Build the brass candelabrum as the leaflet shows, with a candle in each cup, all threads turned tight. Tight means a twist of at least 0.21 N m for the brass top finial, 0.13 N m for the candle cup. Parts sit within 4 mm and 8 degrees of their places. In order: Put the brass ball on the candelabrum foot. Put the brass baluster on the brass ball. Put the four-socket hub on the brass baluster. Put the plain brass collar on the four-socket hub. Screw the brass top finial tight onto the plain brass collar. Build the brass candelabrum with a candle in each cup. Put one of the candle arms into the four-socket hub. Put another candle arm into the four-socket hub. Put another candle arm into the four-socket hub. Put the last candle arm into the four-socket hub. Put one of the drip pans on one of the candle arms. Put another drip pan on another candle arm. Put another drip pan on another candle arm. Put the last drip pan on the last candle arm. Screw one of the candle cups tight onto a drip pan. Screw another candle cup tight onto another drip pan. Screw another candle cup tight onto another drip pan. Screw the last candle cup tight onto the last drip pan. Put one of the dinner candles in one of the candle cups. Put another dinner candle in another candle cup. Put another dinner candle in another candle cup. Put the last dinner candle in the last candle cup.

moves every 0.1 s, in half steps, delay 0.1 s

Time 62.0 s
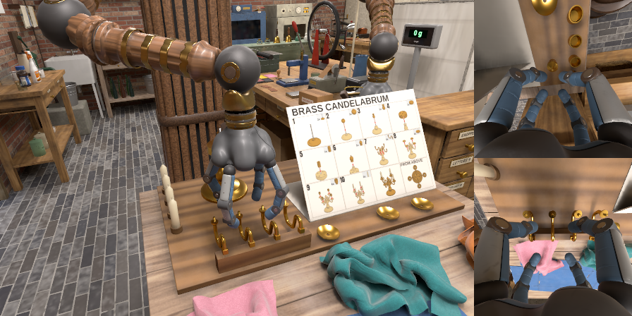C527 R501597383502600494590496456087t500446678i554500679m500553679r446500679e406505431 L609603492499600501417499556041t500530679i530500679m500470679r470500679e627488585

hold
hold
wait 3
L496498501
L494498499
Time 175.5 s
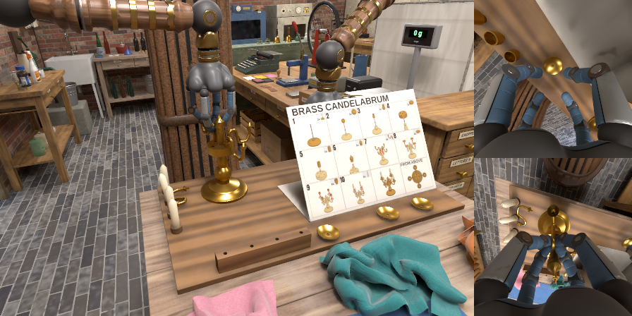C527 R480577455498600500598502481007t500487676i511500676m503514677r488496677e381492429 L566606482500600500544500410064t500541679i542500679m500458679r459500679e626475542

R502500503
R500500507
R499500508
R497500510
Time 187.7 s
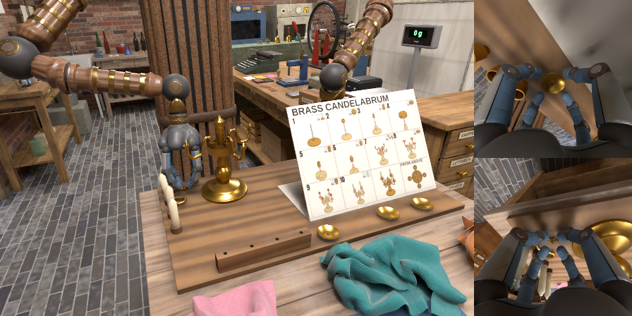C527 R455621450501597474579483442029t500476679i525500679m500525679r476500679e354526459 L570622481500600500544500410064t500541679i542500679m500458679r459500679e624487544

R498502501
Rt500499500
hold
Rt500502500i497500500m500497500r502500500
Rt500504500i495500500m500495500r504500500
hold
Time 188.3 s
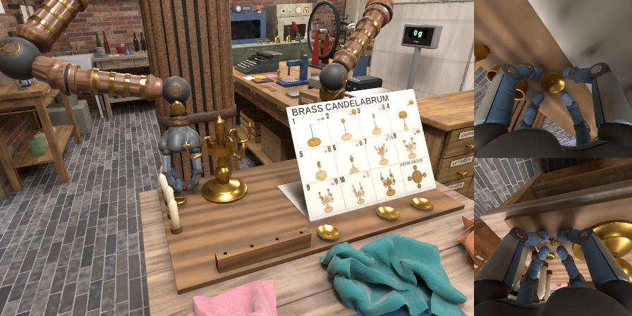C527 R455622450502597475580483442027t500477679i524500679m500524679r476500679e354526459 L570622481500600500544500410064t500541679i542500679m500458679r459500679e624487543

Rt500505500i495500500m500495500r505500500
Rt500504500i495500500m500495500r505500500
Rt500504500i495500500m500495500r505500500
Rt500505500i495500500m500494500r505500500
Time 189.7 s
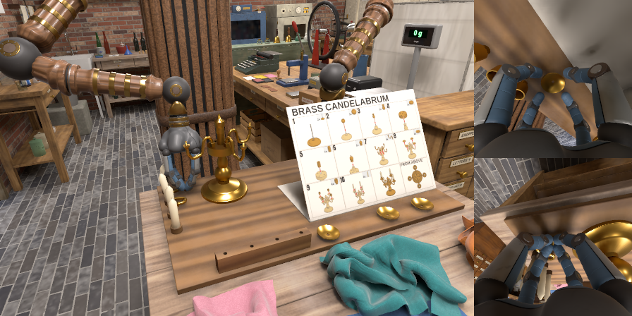C527 R455622450502597474579483442007t500486678i514500679m500513679r487500678e354526459 L570622481500600500544500410064t500541679i542500679m500458679r459500679e624487544

R508482504494500502500
R516480509494500502500m500495497
R520484515493500500500t500504498i493501496m501493496r506500497
R520488525493500500500t500504498i492501496m501492496r507500497e527512493
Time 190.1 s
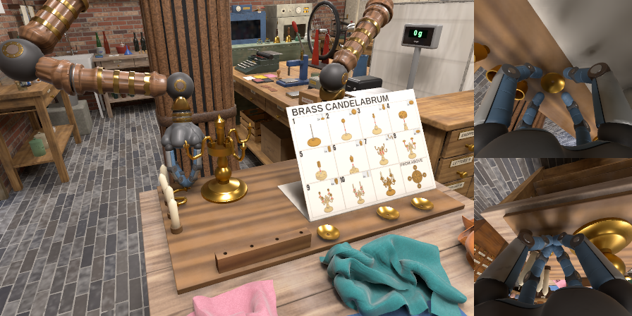C527 R457618450501596471580482442002t500488678i511499677m499510678r489500677e356527458 L570622481500600500544500410064t500541679i542500679m500458679r459500679e624487544

R517490535494500502500t500500501i500501501m501500501r499500502
R508492543t500503501i498501501m500497501r502500502
R499494547i496501501r503500501
R497494541t500506500i494500500m500494499r505500500
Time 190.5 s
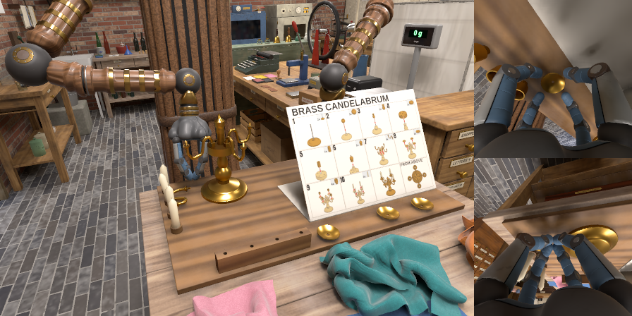C527 R461617458500595467580480443004t500488680i513500680m500512680r488500680e361530458 L570622481500600500544500410064t500541679i542500679m500458679r459500679e624487544

R496496529t500505497i494500496m500493496r506500496
R497498517t500506497i492500496m500491496r508500496
Rt500507496i491500495m500490495r509500495
Rr509500496
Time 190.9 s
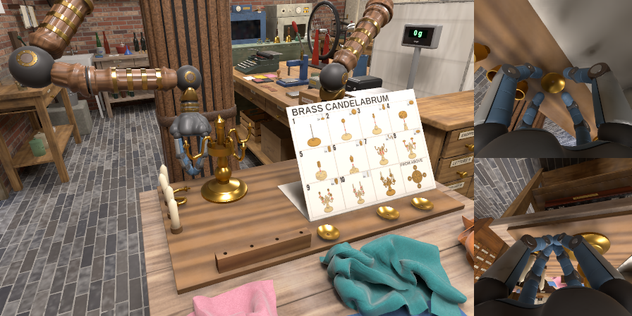C527 R460616463500594467580480443002t500489680i512500680m500511681r489500680e361532459 L570622481500600500544500410064t500541679i542500679m500458679r459500679e624487544

R497496500t500506497i492500496r508500496
R495484493502500499500t500500498i499500497m500498497r501500498
R492476486503500498500t500491499i508500498m501509498r491500499
R491476480506500498500t500486499i513500499m501514498r486500499
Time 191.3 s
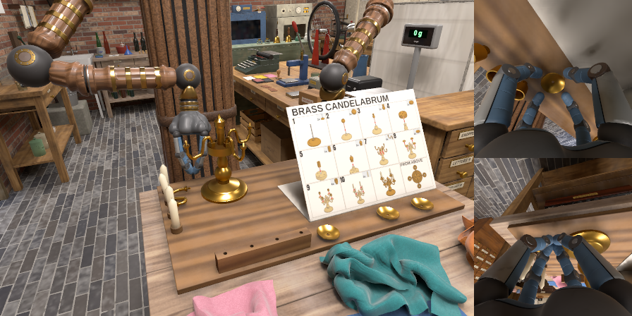C527 R460614462500595468580480443003t500488680i512500680m500511680r488500680e361531459 L570622481500600500544500410064t500541679i542500679m500458679r459500679e624487544

R490480475506500498500t500488500i512500500
R488486472506500498500m499509501
R486492473505500497500r497500500
R485496471505500497500
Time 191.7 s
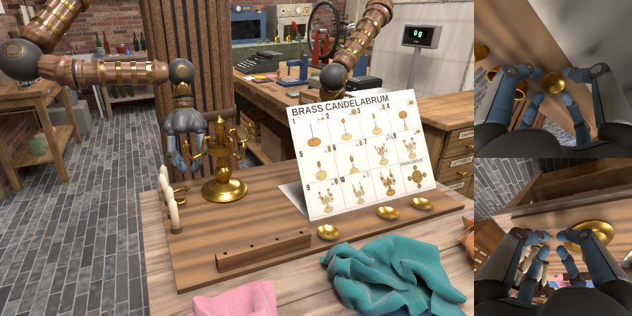C527 R458610456502596472579482442029t500475679i524500679m500524679r475500679e356527458 L570622481500600500544500410064t500541679i542500679m500458679r459500679e624487544

R485496471
R487496475504500499500
R492498481
R494498492502500499500
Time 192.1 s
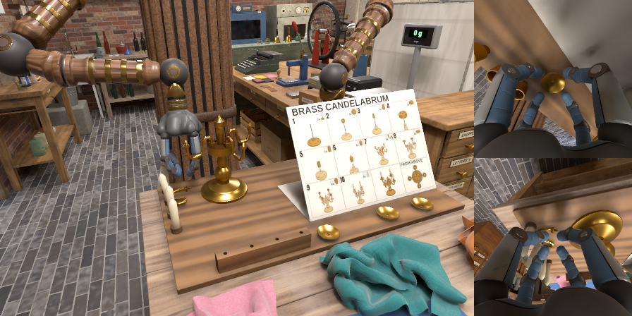C527 R455610450503597476579483441030t500475679i525500679m500524679r475500679e352523458 L570622481500600500544500410064t500541679i542500679m500458679r459500679e624487544

hold
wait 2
R498500501
hold
hold
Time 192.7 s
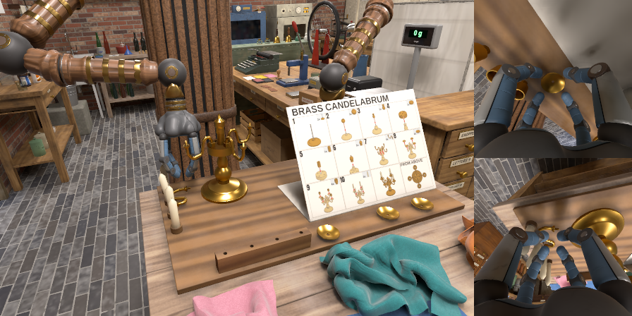C527 R455610450503597476579483441030t500475679i525500679m500524679r475500679e351522458 L570622481500600500544500410064t500541679i542500679m500458679r459500679e624487544

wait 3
R500500503
hold
hold
R501520504500502500500
R502540506
R502544503500502500500
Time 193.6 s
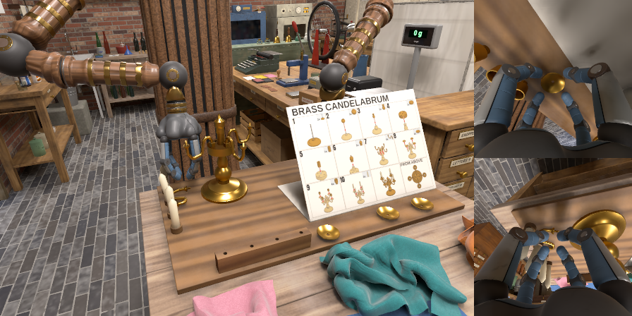C527 R456613450503597476579483441030t500475679i525500679m500524679r475500679e351523458 L570622481500600500544500410064t500541679i542500679m500458679r459500679e624487544

R502536499
R500528497
R498522497
R498514497
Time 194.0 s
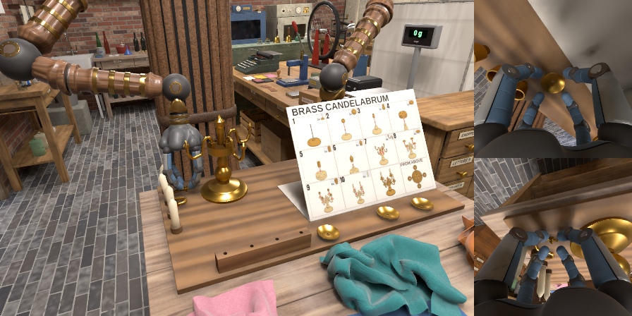C527 R456621450502597476578483440030t500475679i525500679m500524679r475500679e353527460 L570622481500600500544500410064t500541679i542500679m500458679r459500679e624487544

hold
hold
Rt500505500i495500500m500495500r504500500
hold
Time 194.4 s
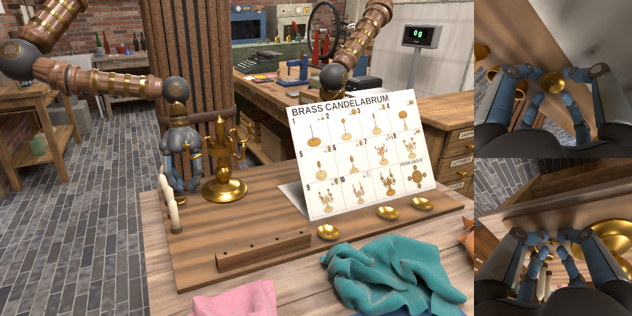C527 R456622449502597476578484440029t500475679i525500679m500524679r475500679e353527460 L570622481500600500544500410064t500541679i542500679m500458679r459500679e624487544

Rt500505500i495500500r504500500
Rt500502499i496500498m500496498r503500499
Rt500505498i492500496m500491496r508500497
Rt500501500i499500500m500499500r501500500
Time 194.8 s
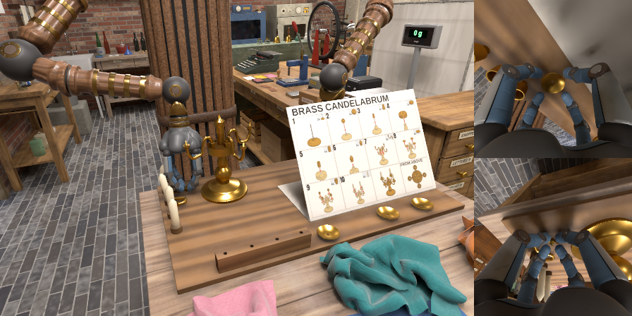C527 R456622449503597476578483440019t500481678i519500678m500519678r480500678e354527460 L570622481500600500544500410064t500541679i542500679m500458679r459500679e624487544

Rm500502501
Rt500498501m500504502
R502498506499496498500i502500501
R507498510497490500500
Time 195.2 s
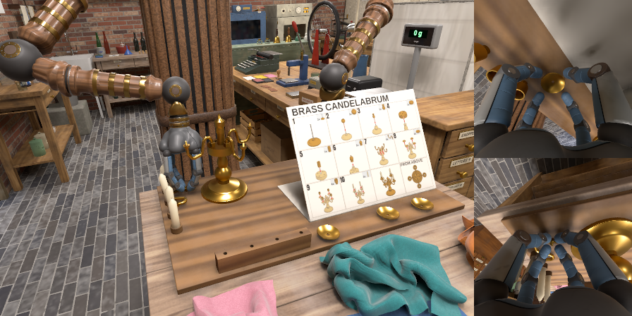C527 R456622449503597476578483440018t500481679i518500679m500519679r481500678e353527460 L570622481500600500544500410064t500541679i542500679m500458679r459500679e624487544

R510498515497484500500
R511500516497480500500
R511500519500478500500e511482478
R506500523506478501500r503500499
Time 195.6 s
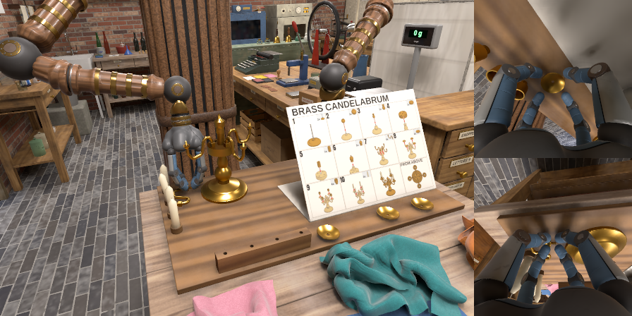C527 R459622452506597475585482451018t500481679i519500679m500519679r478500679e355526458 L570622481500600500544500410064t500541679i542500679m500458679r459500679e624487544

R504500527511484502500
R501500529516494506500r504500499
R497502531522498507500
R495504531525500507500r505500499
